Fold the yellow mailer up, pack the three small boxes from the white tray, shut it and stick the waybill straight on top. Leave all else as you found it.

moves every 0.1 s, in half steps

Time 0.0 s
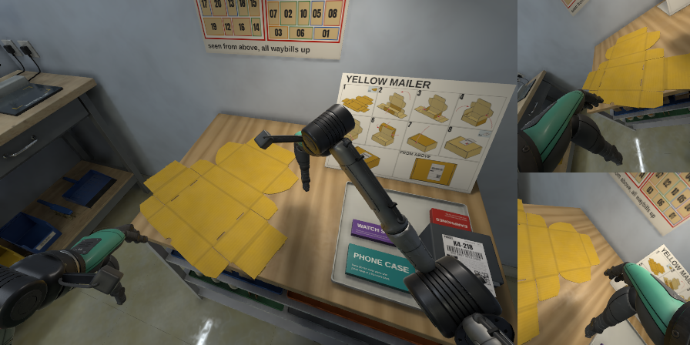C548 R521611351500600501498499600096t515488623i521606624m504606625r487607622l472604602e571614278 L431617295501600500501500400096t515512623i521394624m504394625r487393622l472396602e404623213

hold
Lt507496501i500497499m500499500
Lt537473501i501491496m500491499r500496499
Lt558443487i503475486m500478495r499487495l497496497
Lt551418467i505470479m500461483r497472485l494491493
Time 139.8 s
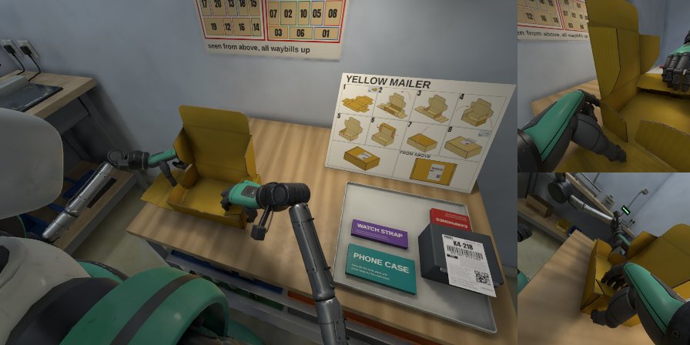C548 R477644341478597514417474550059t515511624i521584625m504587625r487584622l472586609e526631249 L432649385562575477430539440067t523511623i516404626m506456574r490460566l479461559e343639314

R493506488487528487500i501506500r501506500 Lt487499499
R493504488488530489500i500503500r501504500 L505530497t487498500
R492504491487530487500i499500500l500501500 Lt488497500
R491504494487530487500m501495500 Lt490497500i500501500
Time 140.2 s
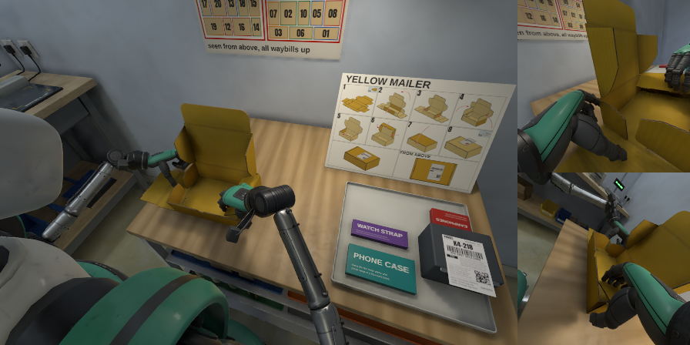C548 R475644339488599511428484568067t515507624i521587625m503591625r488591622l473587609e527630246 L432649385562575476430539440066t525510623i516401625m506456574r490460566l479461559e343639314

R490504495488532489500t500503500i500497500m501499500r500501500l500498500 L510530496t491498500
R489504497490532492500t500502500i500499500l500498500 L510530496t492498500i500502501
R488504500495530496500t501508500i500496500m500498500r500499500 L508526497i500502501
R486504504496530498500r499499500 L508528495t488501500i500503501
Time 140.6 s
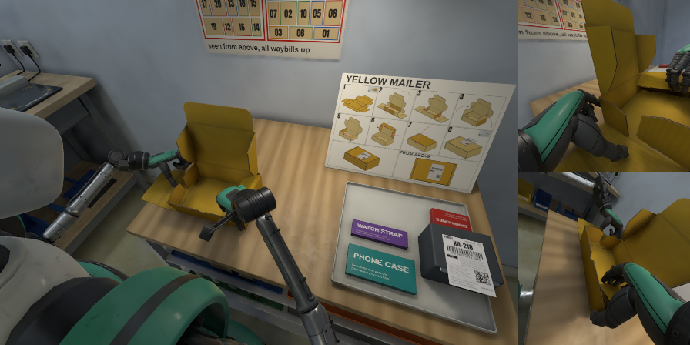C548 R473643338495599509444490583061t515511624i521584625m504590625r488592621l473585609e526631247 L432650385562575476430539441063t529507622i515402626m506456574r490460566l479461559e343639314

R486504504496530498500t500505500 L508530495
R487504506497530499500t500506499i500495500m500496500r499498500l500499500
R492504505497528499500t500506499i500495500m500495500l500496500 L510532494t486501500
R497504507t500508499i500494500m500495500l500495500 Lt482500500
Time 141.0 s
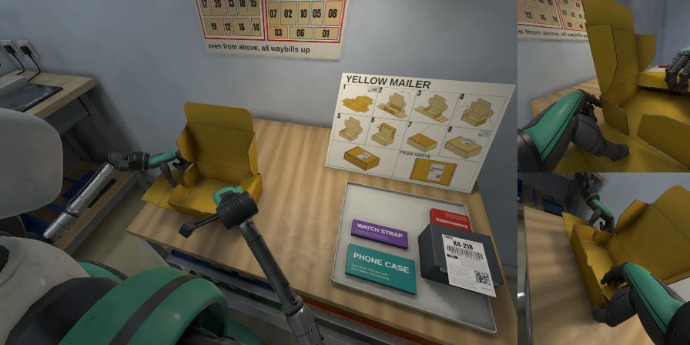C548 R470643339497600508462491592049t516519624i521579625m504586625r488591621l473583609e522634248 L432650385562575476430539441061t531506622i515404626m506456574r490460566l479461559e343639314

R501504509t500508500i500494500m500494500r500498501l500495500
R503504512497498499500t500508500i500494500m500494500r500498500 Lt480501501i501500500
R506504513498494501500t500509499i500494500m500494500r500498500l500496500 L508532495t479501501
R508504516500494500500t500511498i500494499m500493500l500495500 Lt479501501
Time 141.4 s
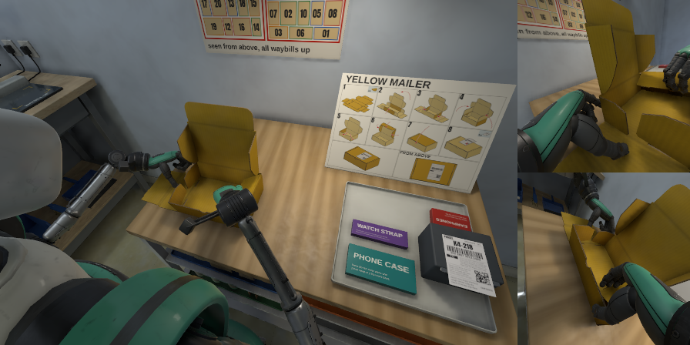C548 R470644340497600508460492591037t516524624i521572625m504581625r488589621l473578609e521635250 L432651385562574476430539440059t531504623i515403626m506456574r490460566l479461559e344639313

R509504518500496500500t500514497i500494499m500493499r500498500 Lt477502500
Rt500507498m500495499l500495500 L508532497
Rt499502500i500499500m500497500l499496500 Lt475503499
Rt499500500l499496500 Lt473503499
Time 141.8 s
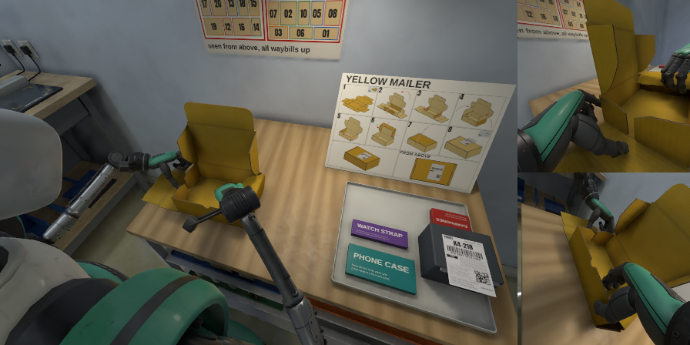C548 R471644342497600508458491591028t516528623i521567624m504575625r488587621l473574609e522634251 L432651385562574476430539440059t531503624i516403626m506456574r490460566l479461559e344639313

R504502507498500501500t499499501i500502501m500500501 Lt474503499
Rt499499500l500496500 Lt473503499
Rt499499500m500499500 Lt470502498
Rt499499500i500501500m500499500 Lt471502498
Lt469502498i499500500
Rt498499500 Lt470501499i499500500
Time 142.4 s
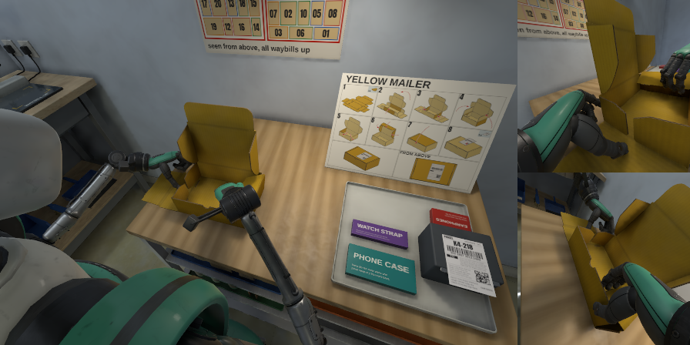C548 R471644342497600508458492590032t517525624i521570625m504575625r488587621l474572609e522634252 L432650385563574476430539440059t530503624i515403626m506456574r490460566l479461559e343639313

Lt468501498i501500500
Rt499499500 Lt469501498i501500500
Lt468502497
hold
Rl499498500 Lt467501497
Lt466501497i501501500
Ri500501500
Lt465500496
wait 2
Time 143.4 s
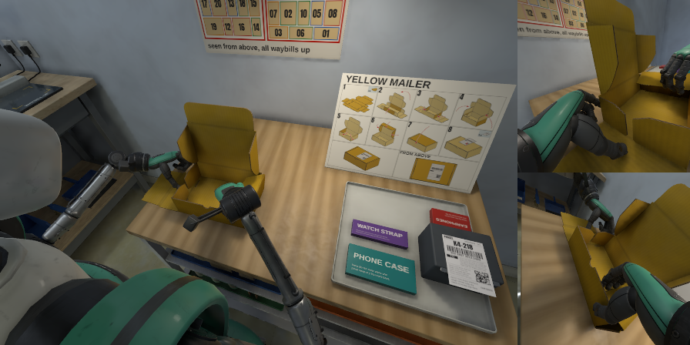C548 R471644342497600508458491590033t516524624i521571625m504575625r488587621l474572609e522634252 L432650384562574475431538439059t528504623i515403625m506456574r490460566l479461559e343639313

Rt499499500 L507532500t468501497i502501501
Li502502501
Lt469501497
hold
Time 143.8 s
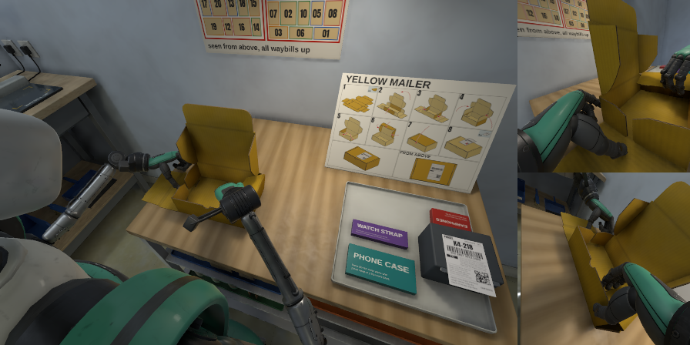C548 R471644342497600508458491590034t516524624i521571625m504575625r488587621l474572609e522634252 L432650384563574476431538439059t528504624i515404626m506456574r490460566l479461559e343639313

Lt470501497
hold
Lt470500498
Lt471500498
hold
Lt470501497i501500500
R502504503 Lt469500498
Lt468500498
Lt465499497
Lt464499496
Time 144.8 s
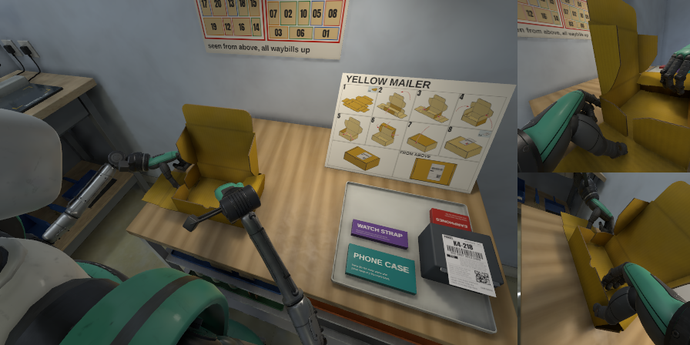C548 R471644342497600508458492590034t515524624i521571625m504575625r488587621l473572609e522634252 L432650384563574476431539439059t528504624i516404626m506456574r490460566l479461559e343639313

Lt466500497
Lt466501496
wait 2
L506532501t467500496
Lt469501497
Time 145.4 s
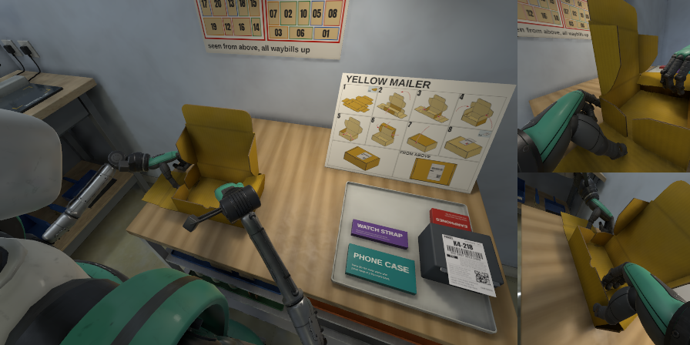C548 R471644342497600508458491590034t515524624i521571625m504575625r488587621l473572609e522634252 L432650384563574476431538439059t528504624i516404626m506456574r490460566l479461559e343639313

Rl499497500 Lt469500497
hold
Lt470500497i500499500
hold
Lt470500498
Lt471500498
hold
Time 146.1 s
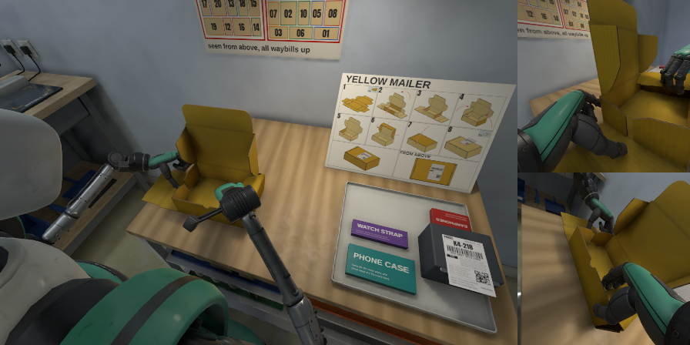C548 R471644342497600508458492590034t515524624i521571625m504575625r488587621l473572609e522634252 L432650384563574476431539439059t528504624i515403626m506456574r490460566l479461559e343639313

Lt471501498
Lt469500498
Lt468500498
Lt468501497
Lt465501496
Li501500500
Lt466501496
Lt466500496
hold
Lt467500496
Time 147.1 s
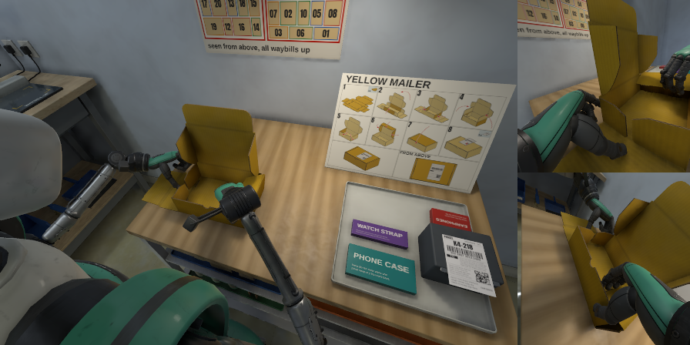C548 R471644342497600508458491590034t515524624i521571625m504575625r488587621l473572609e522634252 L432650384563574476431538439060t527504624i515403626m506456574r490460566l479461559e343639313

Lt468501497
Lt468500497
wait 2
Lt467501496
R505502504m499500500l499498500 Lt466500496
R510496508501502502500t500498500i500502500r500496500l499500500 Lt463499496
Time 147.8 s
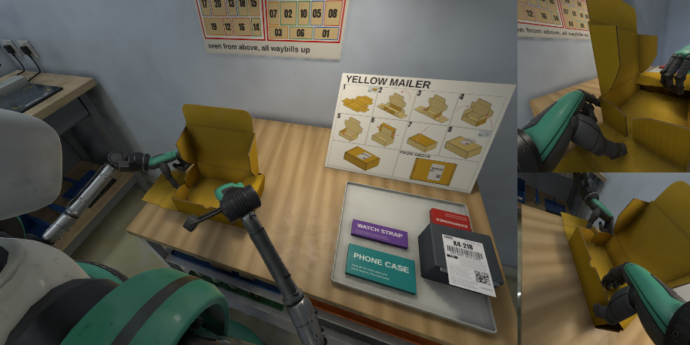C548 R471643342497600508458491590034t515523624i521571625m504576626r488587621l473572609e522634252 L432650384563574476431539439060t527504624i515403626m506456574r490460566l479461559e343639313

R515492509504502502500t500496500i500504500r500492500l499504500 Lt464499496
R520494509504502502500t500495500i500505500m500500499r500491500l499507500
R523502507t499496500r499490500l500506500
R522512505497504499500r499489500 Lt464501495
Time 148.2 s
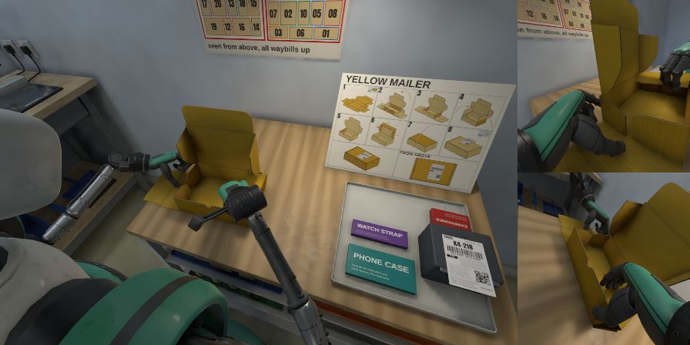C548 R473642343495599511458488590043t515518624i521576625m505578625r489585622l473578609e523633250 L432650384563574476431539439057t527500624i516401625m506456574r490460566l479461559e343639313

R517520504493504497500m499498500r499487499 Lt467504495
R515526502491504496500m499497500r498485499 Li501502501
R517532501491504496500m499496500r498483499 Li501503501
R522536501489506497500m499495500r498481498 Lt464504495i501504501
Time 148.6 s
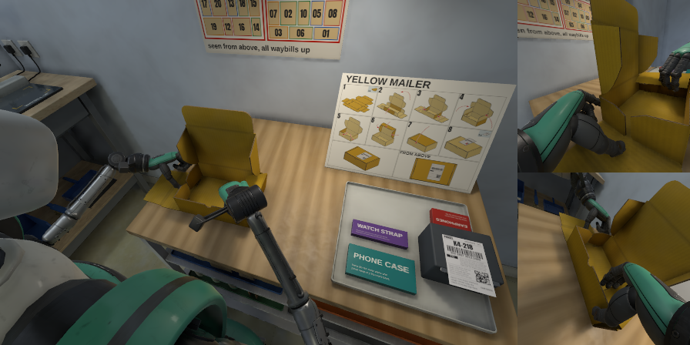C548 R473643343496599510457489590044t515518624i521576625m505579625r489585621l473578609e523633250 L432650384563574476431539439056t527499624i515400625m506456574r490460566l479461559e344639313

R525540499486506497500r498480498 Lt464504495
R525540499486506497500m499494499r498478498 Lt465504495
Rm498493499 Lt466505495
Rm498492499r498477499 Lt467505495
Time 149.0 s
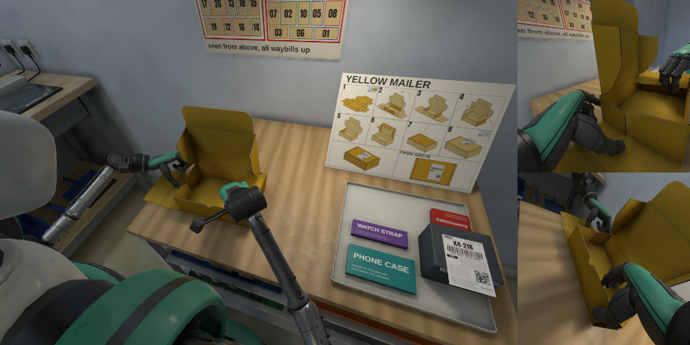C548 R474643343498599511456489589045t515518624i521576625m504579626r489586620l473578609e523633249 L432650384564573476431540439056t527499624i515400625m506456574r490460566l479461559e344639313

Rm498491498r498475499 Lt467505496i501505501
Rm499490498r498474498
Rr498472498 Lt468505496
Rm499489498r498471498 Li501505501
Rr498470497 Lt470506496
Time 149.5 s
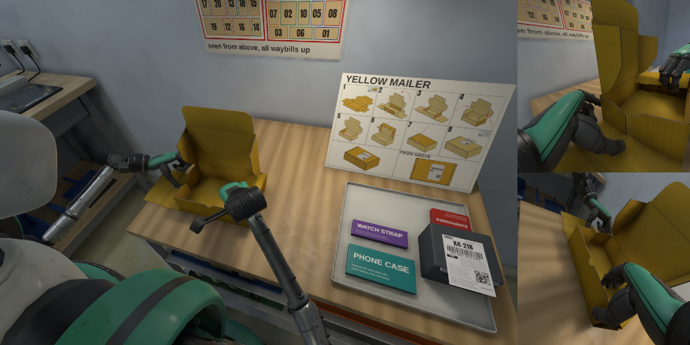C548 R474643343498599511456489589043t515518624i521576625m504577626r489583621l473578609e524633249 L432650384564573476431540439053t528497624i515401625m506456574r490460566l479461559e344639313

Rr499469496 Lt469508496i501506501
Rm499492497r499470496 L501530506i501507502
hold
L501532506t468508496i501508502
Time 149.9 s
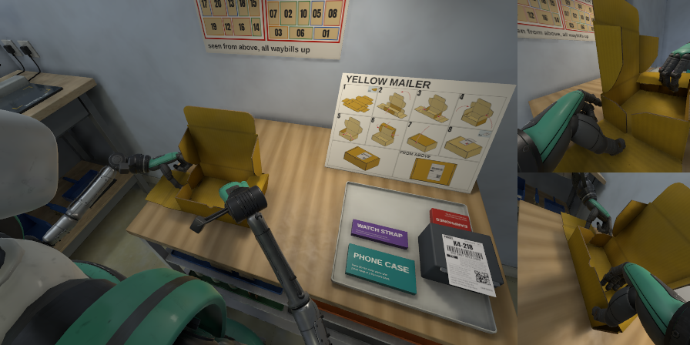C548 R474643343498599511456489589042t515518624i521576625m503574625r487581621l473578609e524633250 L433651384564573476432540439053t529496624i516401625m506456574r490460566l479461559e344640312

R524536497m500494498 Lt467508496
hold
Rm500495498
Lt462507495
Lt466508496
Rm501496499 Lt462507495
Lt467508496
Rr501471495 Lt462507495
Rm500497499 Lt467508496
Rr500470494 Lt462507495
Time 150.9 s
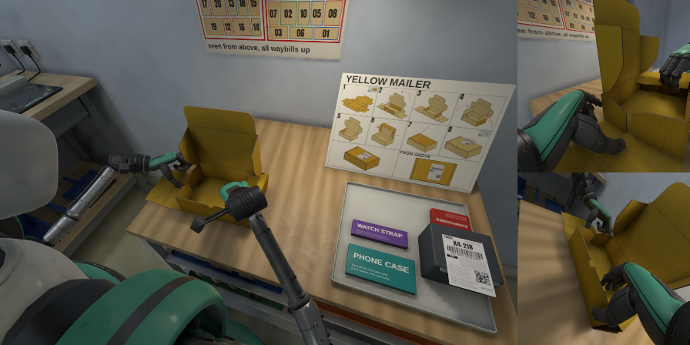C548 R474643343498599511456489589042t515518624i521576625m504574625r487581622l473578609e524633250 L432651384564573476432540439052t529496624i516402626m506456574r490460566l479461559e344640312

Rr500470494 Lt467508496
Lt462507495i500506501
Lt467508496
Rm499498500 Lt462507495
Lt467508496
Rr500470493 Li501506501
Lt466509496
Rr500469493
Rm500498499 L503532505t462508495
Rm500499500 Lt466509496i502505501
Lt462508495
Lt466509496
Rm500499500 Lt462508495
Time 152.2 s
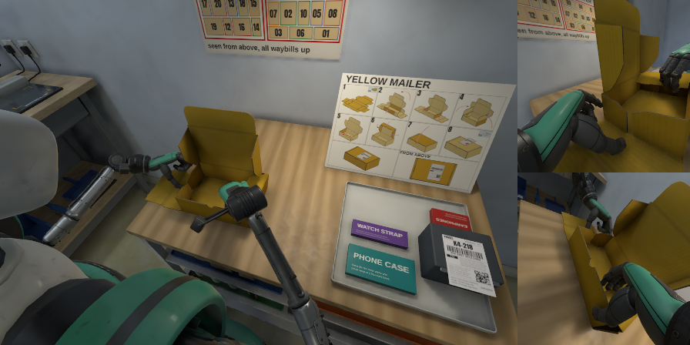C548 R474644343498599510456490589043t515518624i521576625m504575625r487581621l473578609e524633250 L432651384564573476432540439051t530496624i515404626m506456574r490460566l479461559e344640312

Lt466509496
Lt462508495
Rm500500499 Lt467509497
Lt462507495
hold
Rm500501500 L502530503t467513495i500493499
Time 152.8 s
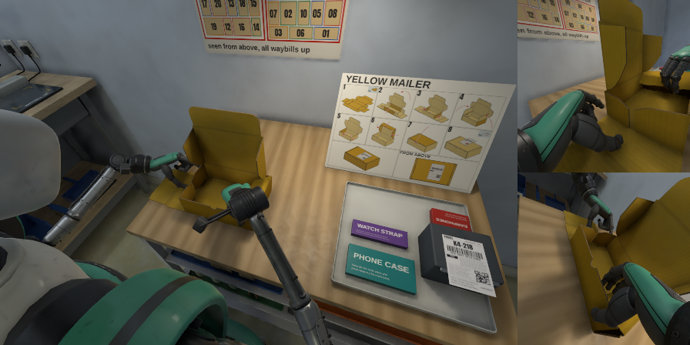C548 R475646342498600508457492590045t516515624i521576625m504575624r486572621l473578609e524633249 L433651384564573476432541439042t528489624i517408627m506456574r490460566l479461559e344640312

Rt499506500i500498500m500500501r502492499l500495500 L498530504t467515496i499488498
Rt500513498i500494499m500498500r502497500l500494500 L499532506i498488497
Rt500520497i500491499m500496500r502498501 Li499494498
Rt499516497i500494499 Lt465516495
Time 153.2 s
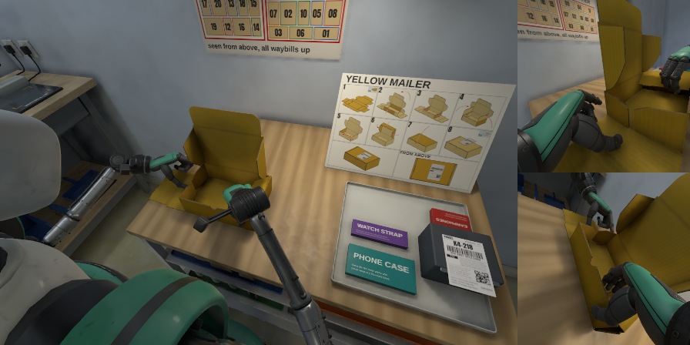C548 R476646341498600506458494591036t518521624i521571624m504573625r488575622l472573609e524633249 L433651384564573477432541440048t527488624i515395624m506456574r490460566l479461559e344640312

Rt498510499m500497500r500493500l500498500 Lt466516495i500499500
Rt497504500i500501501m500499500r500497499l500499500 Lt467517495
Rt497502500i500503501m500501500 Lt466517495
Rt497501500i500503501
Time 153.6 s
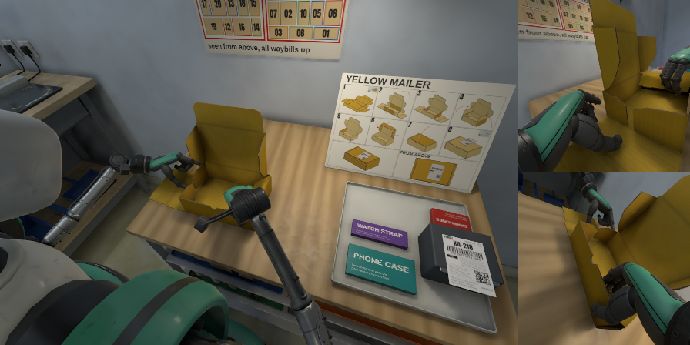C548 R476647341498600505459495591034t518522624i521570625m504572625r488576622l473573609e524633249 L433651384564573477431541440049t526489625i515394624m506456574r490460566l479461559e344640312

Rt497500500i500503500r500499499
Rt497499500m500501500
Rt497499500i500502500 Lt466518494
Rt497499500r500500501l499500500
hold
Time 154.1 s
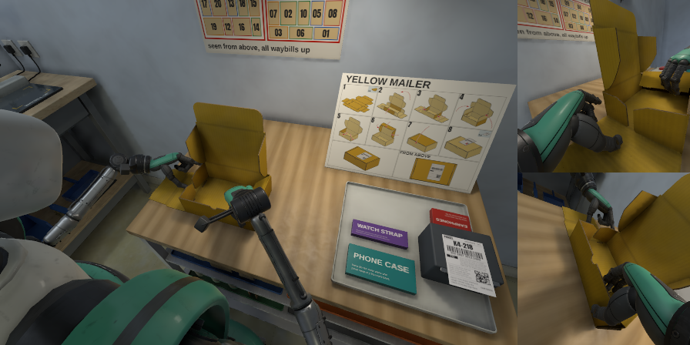C548 R477647341498600505460495591037t518520624i521573625m504573625r487576621l473573609e523633249 L433651384564573477432541440049t526489625i515394624m506456574r490460566l479461559e344640312

Lt464518493
Rt497500500i500501500r500499500 Lt466519493
Lt465519493
Rm500501500 Lt469521494
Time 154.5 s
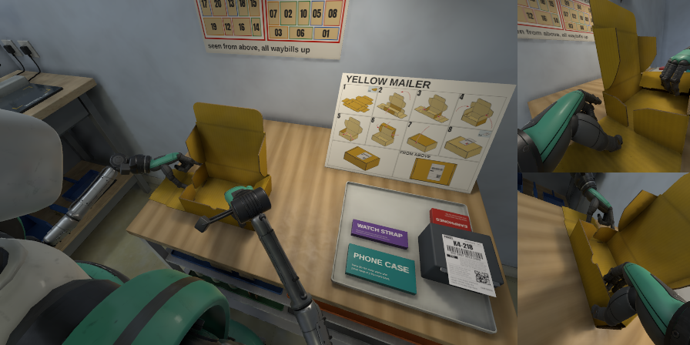C548 R477647341498600505460495591039t517519624i521574625m504573625r488576622l473573609e523633249 L433651384564573477432541440049t526489625i515394624m506456574r490460566l479461559e344640312

Rt498500500 Lt464520492
Lt464520492
Rt498500500 Lt465521492
Lt466522492
Lt469523493
Lt467523492
Lt470525493
L496534505t468525492
Lt469526492
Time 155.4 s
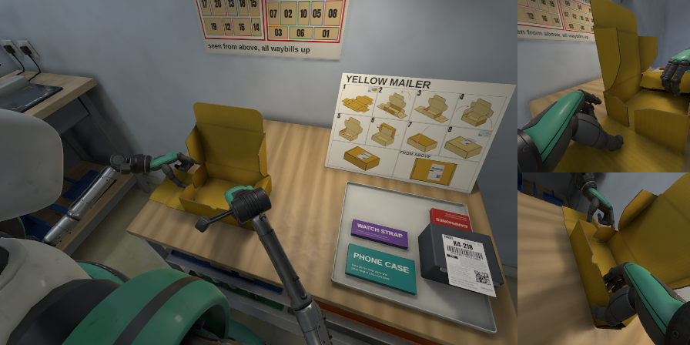C548 R477647341498600505460495591040t517519624i521574625m504574625r488576622l473573609e523633249 L433651384564573477432541440050t528490625i515394624m506456574r490460566l479461559e344640312

Lt470527492
Lt470528491
Lt471530491
Lt471531490
Lt472532490
Lt472533489
Rr500499500 Lt472535488
Lt473536487
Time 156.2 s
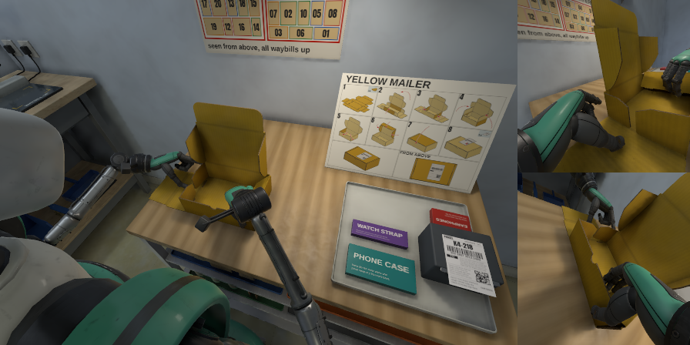C548 R477647342498600505460495591040t517519624i521574625m504574625r488575622l473573609e523633249 L434651385565573477432541439052t529492626i515394624m506456574r490460566l479461559e344640312

Lt473538486
Lt473539485
Lt472540484
Lt474543481
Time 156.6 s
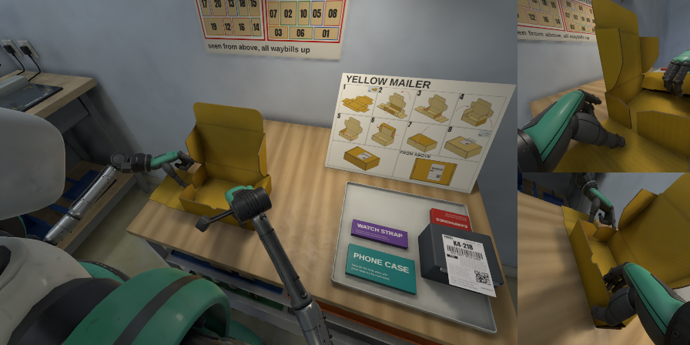C548 R477647342498600505460495591040t517518624i521574625m504574625r488575622l473573609e523633249 L434650385565573478432542439054t529494627i515394624m506456574r490460566l479461559e345640312

L494536494t475545479
Lt477547478
Lt475543479
L494536494t471538479
